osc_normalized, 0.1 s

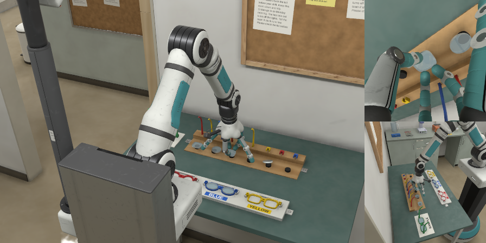R 587 -34 50, 10 0 -99, 99 0 10, 23, tips 0 -20 146, 102 -33 138, 11 16 146, -12 16 146, -100 -33 139. Base. Camera -775 -559 1146, 74 40 -55, 44 -89 -5

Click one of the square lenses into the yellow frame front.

[-0.008, -0.008, 0.006, 0.000, 0.000, 0.000, 0.90, 0.000, 0.000, 0.000, -0.022, 0.009, 0.012, 0.000, 0.000, 0.000, 0.000, 0.000, 0.000, 0.013, 0.004, 0.008, 0.000, 0.000, 0.000]
